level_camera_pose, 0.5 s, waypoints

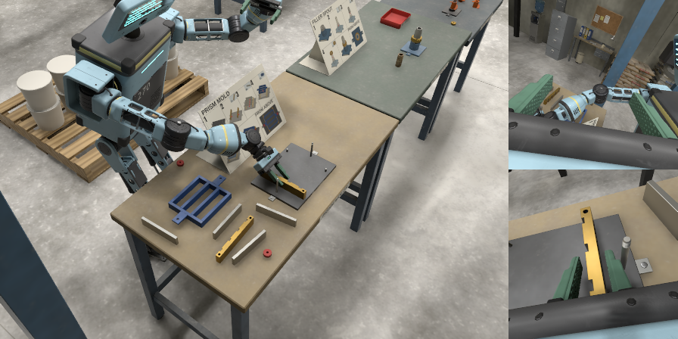R 128 1379 1252, 65 59 -49, -60 0 -80, 34. L 19 865 1612, -37 7 -93, -92 -15 35, 110. Base. Camera 2278, 1 73 69, 100 -1 0
R532845563565559451440500420034 L505716653463507407408485535110 B500500500

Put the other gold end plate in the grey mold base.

R530830562563560450437500422034
